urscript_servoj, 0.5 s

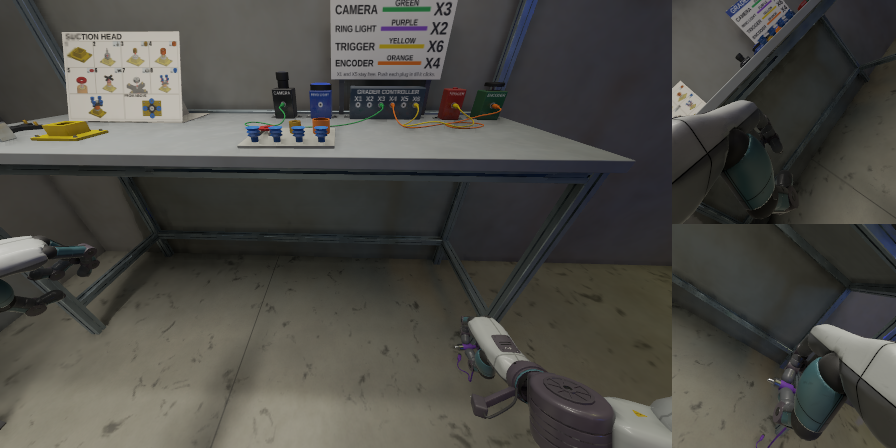R joints 89 79 -84 139 -7 -65 94, 622 -311 479, 33 -6 -94, 94 -8 33, 0, tips 24 42 133, 28 69 135, 9 55 79. L joints 95 117 -68 129 101 -10 -21, 597 518 702, 40 3 -92, -83 43 -35, 16, tips 24 -32 134, 26 -84 135, 9 -54 93. Torso joints 106. Base. Camera 329 3 1045, 82 3 -57, 4 -100 0
servoj([1.5558, 1.3714, -1.4674, 2.4184, -0.1259, -1.1425, 1.6365]) # right
rq_move(255) # right
set_thumb([0.024, 0.042, 0.133]) # right
set_index([0.028, 0.069, 0.135]) # right
set_middle([0.009, 0.055, 0.079]) # right
servoj([1.6571, 2.0427, -1.1790, 2.2566, 1.7701, -0.1684, -0.3600]) # left
rq_move(220) # left
set_thumb([0.024, -0.032, 0.134]) # left
set_index([0.026, -0.084, 0.135]) # left
set_middle([0.009, -0.054, 0.093]) # left
set_torso([0.106])
set_base([0.000, 0.000, 0.0000])

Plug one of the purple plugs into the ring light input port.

servoj([1.4926, 1.3664, -1.4014, 2.4140, -0.1173, -1.1396, 1.6185]) # right
set_thumb([0.026, 0.053, 0.128]) # right
set_index([0.030, 0.058, 0.129]) # right
set_middle([0.009, 0.055, 0.078]) # right
servoj([1.6410, 2.0369, -1.1710, 2.2521, 1.7603, -0.1676, -0.3485]) # left
rq_move(219) # left
set_middle([0.009, -0.055, 0.093]) # left
set_torso([0.116])
set_base([0.000, 0.000, 0.0001])
